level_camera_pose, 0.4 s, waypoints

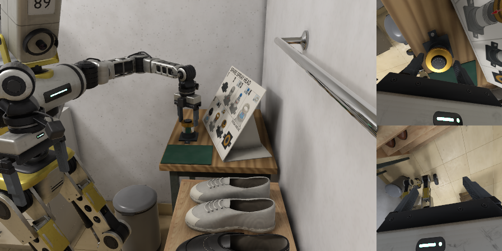R -308 329 503, 0 100 0, -31 0 -95, 110. L -19 480 1164, 0 100 0, 76 0 -65, 73. Base. Camera 1378, -2 39 92, 100 4 0
R423582376500600500469500405110 L495620541500600500576500435073 B500500500

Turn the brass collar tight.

L495620541500600500576500436045
